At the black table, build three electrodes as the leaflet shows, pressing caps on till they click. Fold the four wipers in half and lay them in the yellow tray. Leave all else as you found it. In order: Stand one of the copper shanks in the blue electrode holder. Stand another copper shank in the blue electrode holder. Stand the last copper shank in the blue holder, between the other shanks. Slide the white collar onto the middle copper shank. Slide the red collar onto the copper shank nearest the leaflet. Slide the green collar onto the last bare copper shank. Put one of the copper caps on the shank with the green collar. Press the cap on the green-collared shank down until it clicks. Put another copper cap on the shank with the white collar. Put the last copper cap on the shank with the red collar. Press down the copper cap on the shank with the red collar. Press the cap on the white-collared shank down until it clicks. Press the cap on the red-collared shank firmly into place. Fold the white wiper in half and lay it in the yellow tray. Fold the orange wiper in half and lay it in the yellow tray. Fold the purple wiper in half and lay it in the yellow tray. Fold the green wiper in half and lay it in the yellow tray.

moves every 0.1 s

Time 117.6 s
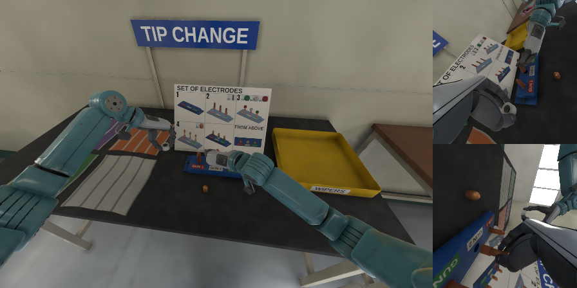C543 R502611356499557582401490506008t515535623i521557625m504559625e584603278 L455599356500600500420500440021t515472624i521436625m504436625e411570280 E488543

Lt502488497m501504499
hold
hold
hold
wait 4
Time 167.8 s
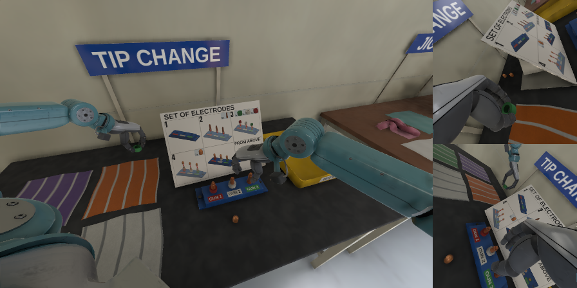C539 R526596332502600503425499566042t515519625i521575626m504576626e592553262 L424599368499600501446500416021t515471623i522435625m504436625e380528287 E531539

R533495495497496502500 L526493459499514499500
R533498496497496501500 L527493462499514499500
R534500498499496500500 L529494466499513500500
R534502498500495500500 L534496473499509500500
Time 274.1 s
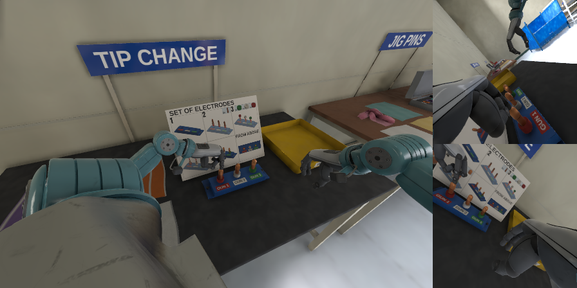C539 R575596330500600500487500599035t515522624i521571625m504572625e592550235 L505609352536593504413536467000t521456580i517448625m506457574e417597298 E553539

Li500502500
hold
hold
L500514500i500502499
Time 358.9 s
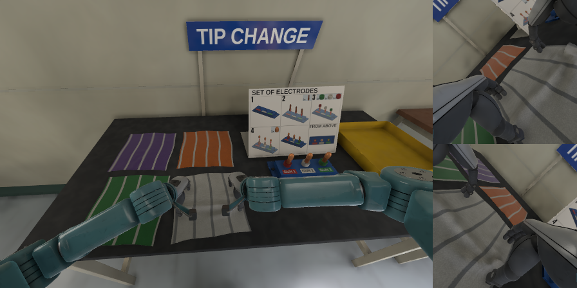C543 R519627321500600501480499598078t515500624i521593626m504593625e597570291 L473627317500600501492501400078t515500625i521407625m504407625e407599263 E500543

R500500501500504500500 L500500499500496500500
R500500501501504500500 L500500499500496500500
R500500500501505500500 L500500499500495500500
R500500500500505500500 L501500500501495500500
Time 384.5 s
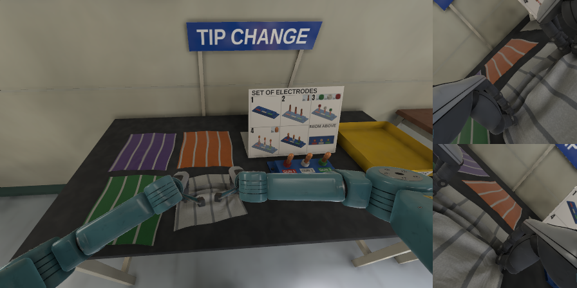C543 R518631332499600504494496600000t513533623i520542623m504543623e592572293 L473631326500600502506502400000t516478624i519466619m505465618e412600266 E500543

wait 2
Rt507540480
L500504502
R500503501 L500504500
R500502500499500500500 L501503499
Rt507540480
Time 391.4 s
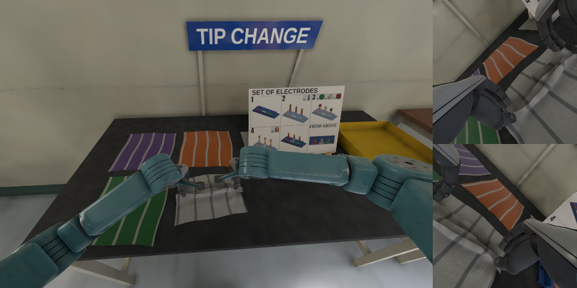C543 R519622332501599488494512599027t515526625i521569625m504567625e592566295 L474622325501599487506487401024t515473625i521434625m504434625e415597272 E500543

R500497502493500499500t500499500i500501500m500502500e496492505 L500496501493500500500t500501500i500496500
R500497502494500500500 L500497501495500500500
R500497502496500500500 L500498500496500500500
Li500501500
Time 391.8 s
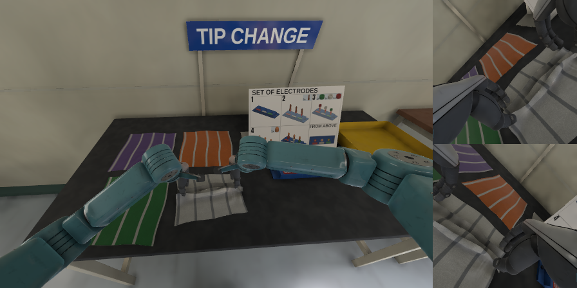C543 R519621333501598480494520598026t515526625i521568625m504568625e590564296 L474621325501598480506480402026t515473625i521432625m504433625e417596275 E500543

hold
hold
hold
B496500500
B484499502
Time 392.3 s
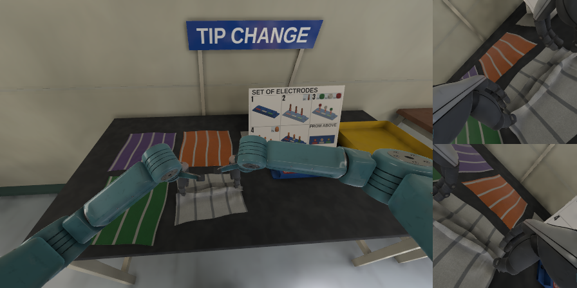C543 R519621332501598480494520598026t515526625i521567625m504568625e590564296 L474621325501598480506480402025t515473625i521433625m504432625e417596275 E500543

B469497504
B456496505
B450496505
B451497505
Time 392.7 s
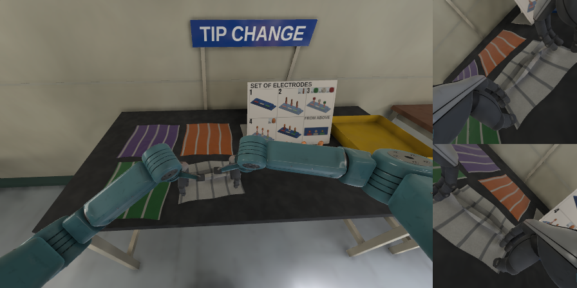C543 R519620333501598480494520598026t515526625i521567625m504568625e590564299 L474621325501598480506480402026t515473625i521433625m504432625e417596278 E500543

B460497504
B473498503
hold
hold
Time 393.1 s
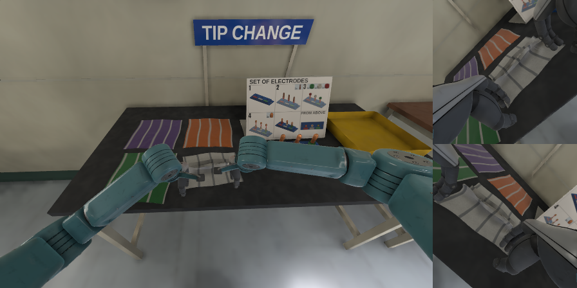C543 R519620333501598481494519598026t515526625i521567625m504568625e590564297 L474621325501598480506480402025t515473625i521433625m504432625e417596275 E500543

hold
hold
hold
hold
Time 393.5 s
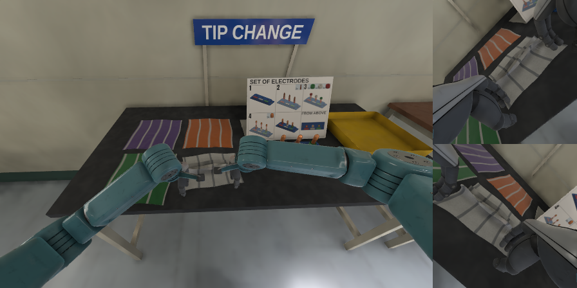C543 R519620333501598480494520598026t515526625i521567625m504568625e590564297 L474621325501598480506480402025t515473625i521433625m504432625e417596275 E500543

hold
hold
hold
R502508506500501500500 L502507505500501500500
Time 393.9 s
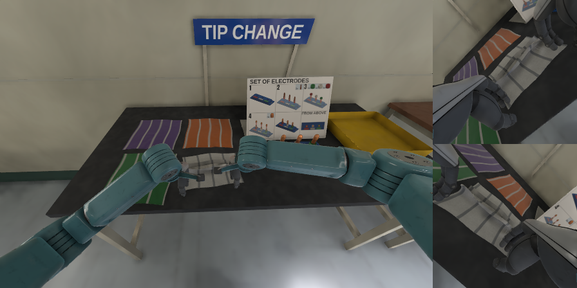C543 R519621333501598480494520598026t515526625i521567625m504568625e590564297 L474621325501598480506480402025t515473625i521433625m504432625e417596275 E500543

R504516513500502500500 L504514511500502500500
R504519513500502500500 L503517511500502500500
R502516509 L502515508
R501511504 L501512504
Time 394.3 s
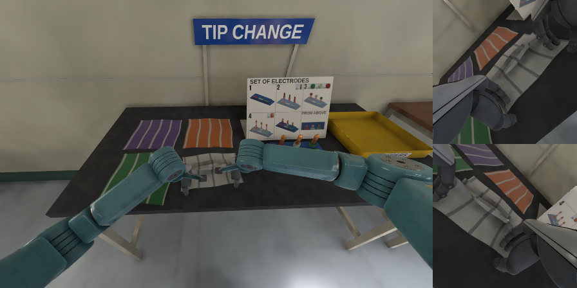C543 R520628337501598480496520598026t515526625i521567625m504568625e589567296 L475628329500598480504480402025t515473625i521433625m504432625e418597275 E500543

R501508501 L500508501
R500505500 L500505500
R500503500 L500504500
hold
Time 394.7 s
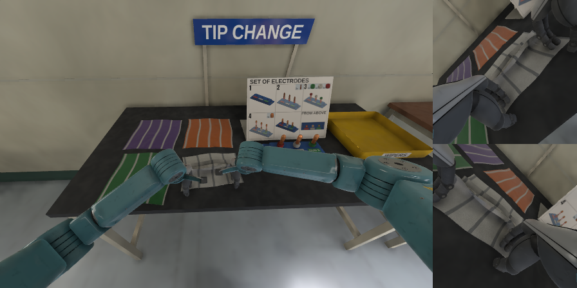C543 R520629338501598481496519598026t515526625i521567625m504567625e589568296 L475629330500598480504480402025t515473625i521433625m504433625e418597274 E500543

hold
R500502497 L500501498
R500502495 L500501496i500499501
R500502492 L500501493
R500503490 L500502491
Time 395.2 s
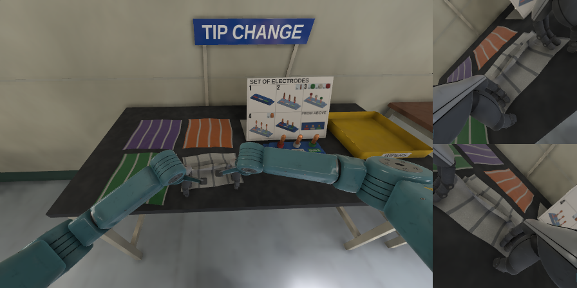C543 R520629336501598481496519598027t515526625i521569626m504567625e589568295 L475629328501598481504481402027t515473625i521431626m504433625e418598273 E500543

R501503488 L500502489
R501503486i500497500 L500503488
R501503484 L500503487i500504499
R501503483i500496500 L500503485
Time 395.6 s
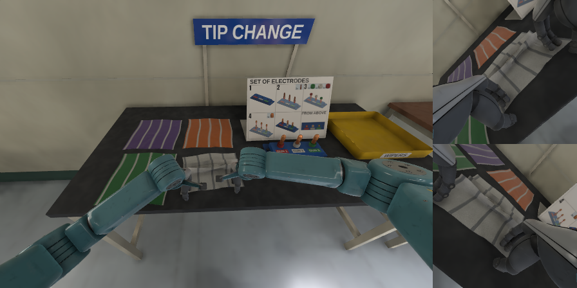C543 R520629332500598482496518598028t515526625i521570626m504567625e591569294 L475629324501598481504481402027t515473625i521430626m504433625e417599271 E500543

R501503483i500495499e504500498 L501503485i500505499
R501504483i500494499 L501502485i500504499
R501504483 L501502485i500504499
R501503483i500495499 L500501486
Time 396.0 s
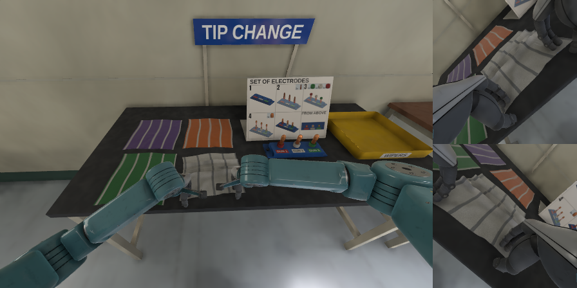C543 R520629327500598482496518598027t515526625i521568626m504567625e593569293 L475629319501598481504481402025t515473625i521433625m504433625e416600268 E500543

R501503483 L500501487
R501502484 L501501487
R501502485 L501501488i500500501
R501502487 L500501489i500499500
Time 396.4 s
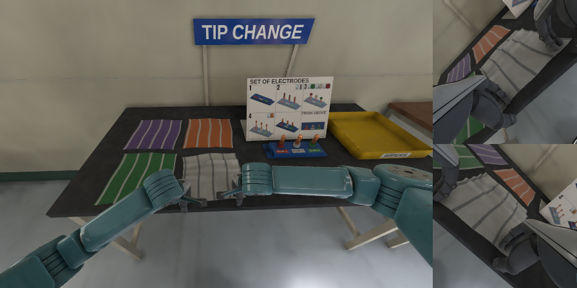C543 R521630320501598481496519598025t515526625i521564625m504568625e594570292 L476630313501598481504481402025t515473625i521435625m504432625e415601266 E500543

R501502489i500503500 L500501491i500498500
R501502490i500503501 L501501493i500498500
R500502492i500503501 L501501495m500501501
R500502494m501498501 L501501496
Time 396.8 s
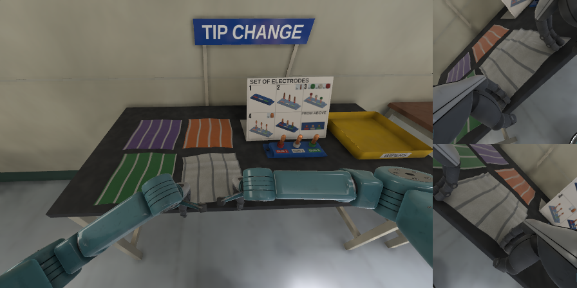C543 R521629317501598481496519598027t515526625i521567626m504568625e595571291 L476630311500598480504480402026t515473625i521433625m504432625e415602265 E500543

Rm500499500 L500501497m500502500
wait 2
Ri500498499 Lm500502500
hold
Ri500497499
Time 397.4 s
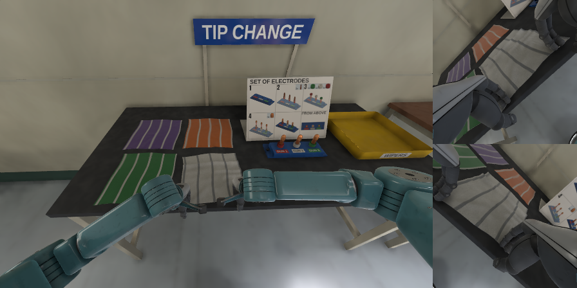C543 R521629316501598481496519598027t515526625i521569625m504567625e595571291 L476629310500598480504480402026t515473625i521433625m504433625e414602264 E500543

R500502498 L500500499
R500495498 L500494500500500500500
R500488499i500497500 L500488501501500500500
R500489501500500500500i500499500 L501489502m500499500
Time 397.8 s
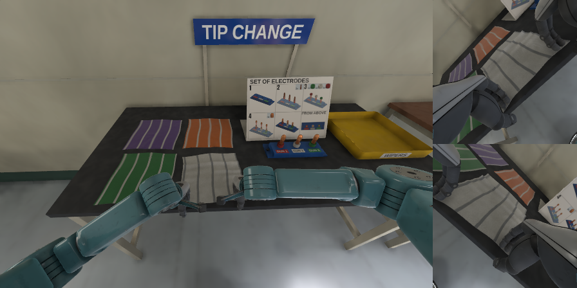C543 R521627316501598481496519598025t515526625i521566625m504567625e595570292 L476627310500598481504481402025t515473625i521433625m504434625e415602265 E500543

Ri500501501
hold
Ri500501500
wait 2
R500499508502499500500t500495500i500505500m500505500e500495503 L500499507501500500500t500505500i500495500m500495500
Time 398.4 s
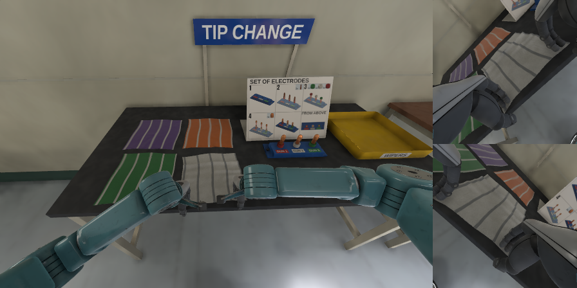C543 R521626316501598481496519598026t515526625i521567625m504567625e595570292 L476626310500598481504481402025t515473625i521433625m504433625e415601266 E500543

R500498516503499500500t500490500i500511500m500511500 L499498516503499500500t500511500i500489500m500489500e499495508
R500497523504499500500t500485500i500515500m500516500 L499497524504498500500t500516500i500485500m500485500
R499497528505498501500t500487500i500513500m500513500 L499497529505498500500t500513500i500487500m500487500
R499497535506498501500 L499498534506498500500
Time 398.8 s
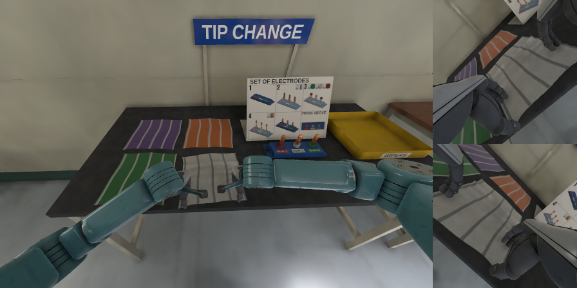C543 R521625327501599487493513599056t515512625i521583625m504583625e594567293 L475625321501599487506487401056t515489625i521417625m504417626e416599270 E500543

R499498540506498500500 L499499539507498500500
R498501541506498500500 L499501540507498500500
R499504538507497501500e493497504 L499504538506498501500
R499505532506498501500 L499504532505498501500
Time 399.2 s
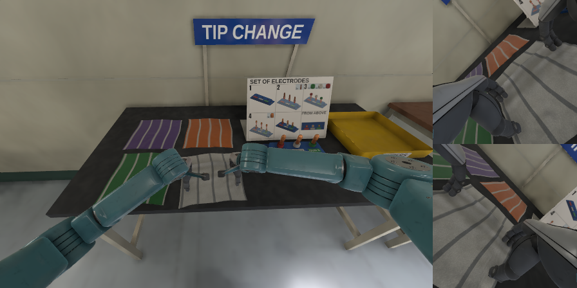C543 R520626344501600496490504599060t515509625i521584625m504584625e591566295 L475626338500600496510496401060t515490625i521415625m504415625e419597275 E500543

R500504526505498501500 L500504526505498500500
R500503520504499501500 L499504520504499500500
R500502514 L499503514503499500500
R499502507501500500500 L500501507
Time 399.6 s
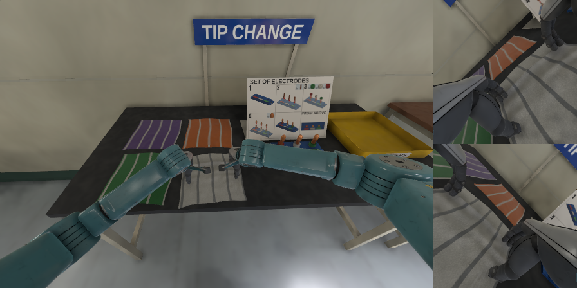C543 R520627352500600500489500599060t515509625i521584625m504584625e589567296 L475627346500600500512500401060t515490625i521415625m504415625e421596277 E500543

R500501502
hold
L500500500
R500501500 L500501500
R500504501 L500505501
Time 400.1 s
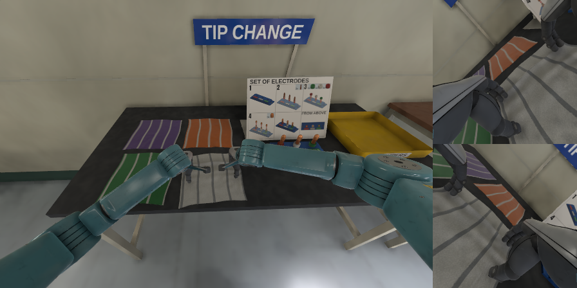C543 R520627352500600500489500599060t515509625i521584625m504584625e589567296 L475627346500600501512501401060t515490625i521415625m504415625e421596277 E500543

R500508502 L500508502501500500500
R500509501 L500509502
R500508500 L500508501
R499506500 L500506500
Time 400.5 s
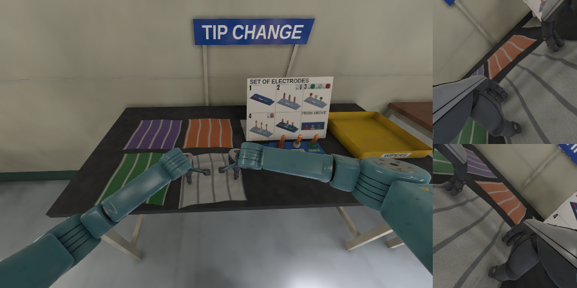C543 R520630353500600501489499599060t515509625i521584625m504584625e588568296 L475630347500600502512502401060t514491625i521415625m504415625e421597276 E500543

R499504500 L500504500
R500504500 L500505500t501500500
hold
Rm501501500 Lt502500500
hold
Rt501503500i500497500m501498501 Lt502497500i500503500m500503500
Rt501508500i500491500m500492501 Lt501491500i500508500m500509500
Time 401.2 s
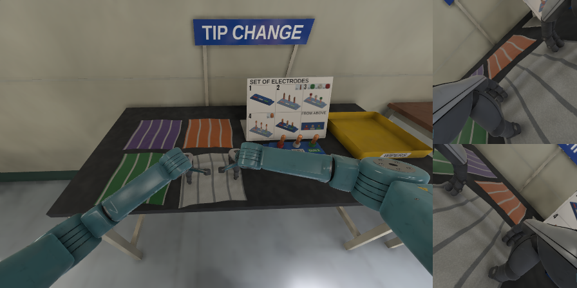C543 R520631353500600500489500599060t515509625i521584625m504584625e588569296 L475630348500600501512501401060t514491624i521416625m504416625e422597277 E500543

R500505500t501512500i500488500m500488500 Lt501488500i500512500m500512500
R500505499i500488500m500488500 Lt501488500i500512500m500512500
R500505499500500500500t500499500i500488500m500501500 Lt501500500i500512500m500513500
Rt501515498i500491499m500496499 Lt502492499i500504499m500502499
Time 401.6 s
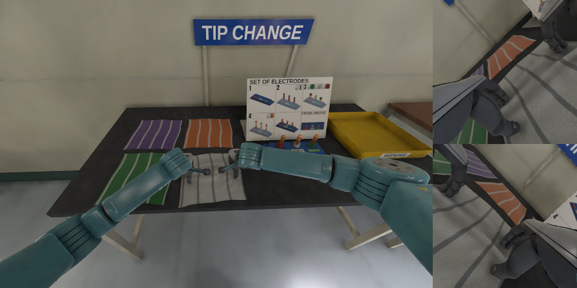C543 R520630353500600501489499599044t514514625i521570625m504575626e588569296 L475630347500600501511501401044t514488625i521430626m504428626e422597277 E500543

Rt503532492i499483495m500490497 Lt503474495i499513496m500506497
Rt505546485i499478491m500484495 Lt504457489i499521492m500511496
Rt505541484i499480491m500484495 Lt505454486i499523492m500512496
R500502500t503523490i500486494m501487497 Lt504468487i500518493m500512497
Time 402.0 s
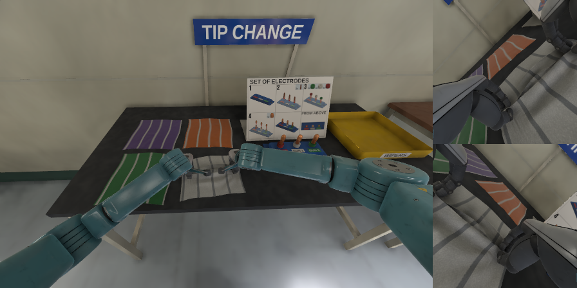C543 R520631353500600501489499599003t516541619i520555621m504563621e588569295 L475631347500600501512501401003t516460619i520446621m504438622e422597276 E500543

Ri499484494 L499501499501500500500t503479490i500516494m501511497
Ri499483494m500494500 Li499517494m501508499
Rt502516493i499484494m500495500 L500501500t502484493i496514495
R501502500500500500500t503511496i502487496m500497500 Lt501490497i494508498m500505500
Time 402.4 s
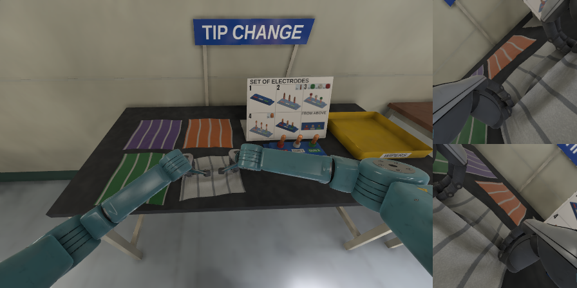C543 R520631353500600501489499599000t515542620i520556623m504556622e588569296 L475631347500600502511502401000t516457619i526449622m505444622e421597276 E500543

Rt501506499i499490498m500499501 Lt502495500i496506499m499503501
Rt500501501i498494499m500501502 Lt502500502i498504500
Rt500499502i499496500 Lt502502502i499503500m500502501
Rt500498502 L499503500500500501500t502503502
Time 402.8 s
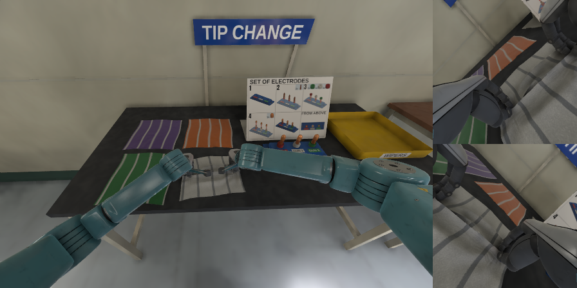C543 R520631353499600502488498599000t515540622i521554624m504556624e588569296 L475631347500600503511503401000t513459621i521448624m504446624e421597276 E500543

Rt500497502i500498500m500501501 Lt502503502i499502500m500501501
Lt502504502i499501501
Rt500498501m500500501
Rt501501500i500497499m500499500 Lt502499500i500503500m500502500
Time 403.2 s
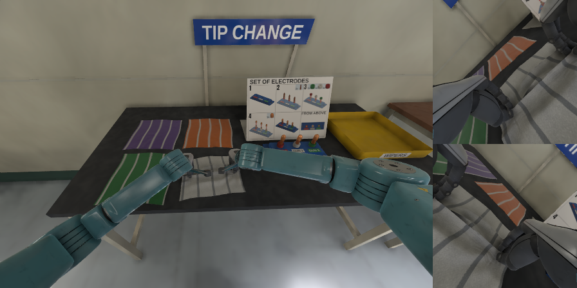C543 R520631353499600502489498599001t515539623i521554625m504556624e588569296 L475631348500600503511503401000t514463623i521449625m504447624e422597276 E500543

R501503499t502513495i499489496m500495498 L499503499t503485495i499511496m500506498
R501501499t504526487i499480490m500490495 L499502499t505472487i498520490m501511495e497498502
R500498500t505534481i498474487m500488494 L499499499t506463480i498526485m501513493
R500494500i499474486m501489495 L499495499m501513494
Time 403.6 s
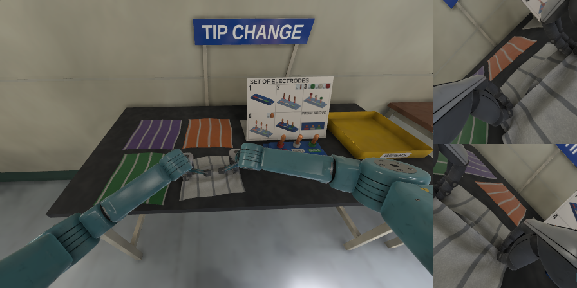C543 R520630353500600501488499599000t515540623i520553625m504552623e588569295 L475630348500600503511503401000t514459622i521449625m505450624e421596277 E500543

R500490500 L499493498i497527484m500512493
R501487500t506535480i498473485m501490495e503491502 L499488500t508468481i497525486m500513493
R502485501501500500500e503490503 L499486500t508468481
R501483501502500500500 L499484500501500500500t508472483
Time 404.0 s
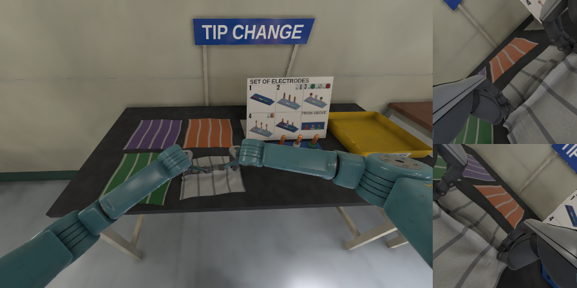C543 R520625353500600502488498599000t515540623i521552625m504551623e589566296 L475625347499600503511503401000t512453620i520458622m507450625e421595278 E500543

R500479500502500500500t506536480m501490495 L500480500502500500500m498513492
R499473499502500500500i497472485 L500474500502500500500m498514492
R500469497503500500500m501490495 L500470499502500500500
R501466495504500500500t506536479 L501468497503500500500i498518488
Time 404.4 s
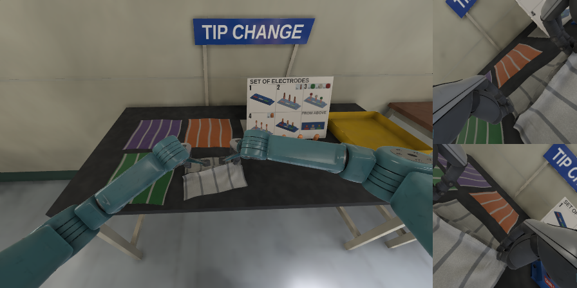C543 R520614352500600506488494599000t515540623i522551625m505550623e591562297 L475615347499600506511506401000t512453620i520458622m506449625e420593280 E500543

R503466489504501501500t506537479m500489494e509484500 L502467492503501501500
R502475488503502501500i496472484 L502475491502501501500t507474485i499516490m500513493
L501489495501501500500t506480490i500511494m499510495
R500499499 Lt504487494i500507497m500507497
